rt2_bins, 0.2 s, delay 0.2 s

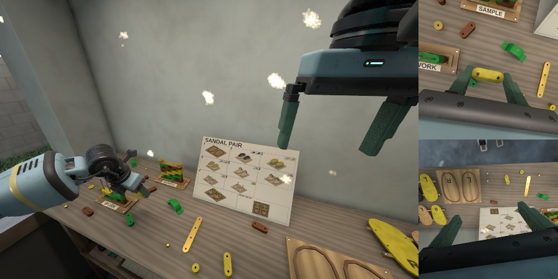R 412 -129 451, 0 0 -100, 0 100 0, 110. L 543 344 138, 37 -8 -93, -21 -98 0, 58. Base. Camera 194 15 548, 89 15 -43, 16 -99 0

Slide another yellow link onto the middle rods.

0 128 128 128 128 128 128 0 133 168 134 128 128 129 142 128 128 128
